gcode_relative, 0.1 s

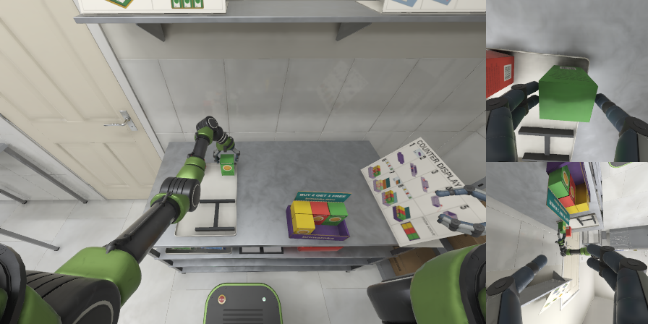R 319 -543 1237, 42 76 -50, -90 42 -12, 60, tips 0 -39 145, 12 38 147, -12 38 147. L 726 83 952, 0 0 -100, 2 -100 0, 83, tips 0 51 145, 12 -49 147, -12 -49 147. Base. Head 0 50. Camera 111 -2 1678, 64 0 -77, 0 -100 0

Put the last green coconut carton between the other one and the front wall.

T1 G91 G1 X0.0 Y0.0 Z0.0 A0.0 B0.0 C0.0 S59.9
T2 G91 G1 X0.0 Y0.0 Z0.0 A0.0 B0.0 C0.0 S81.3
T2 M100 (thumb) 0.0 -3.1 0.0
T2 M100 (index) 0.0 1.8 0.0
T2 M100 (middle) 0.0 2.2 0.1
